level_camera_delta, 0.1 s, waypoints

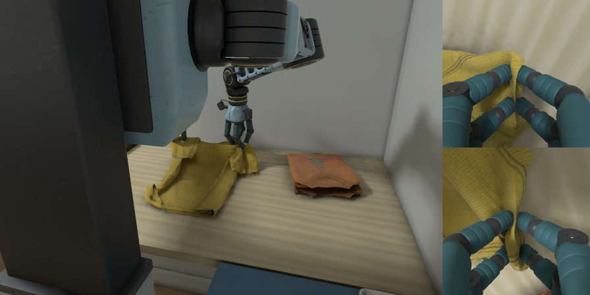R 53 390 1000, 3 100 3, 71 -5 70, 0, tips 20 -8 131, 19 6 132, -19 8 132, -19 -8 132. L -157 392 1068, -1 100 5, -7 -5 100, 0, tips 18 4 131, 19 -10 132, -19 -6 131, -19 5 131. Base. Camera 465, -1 38 93, 100 2 0

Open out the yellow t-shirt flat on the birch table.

R501506504501499499500t498530480i500458462m500456462r500544462 L501505505501499500501t500469478i500544464m500541464r500460465 B500500500
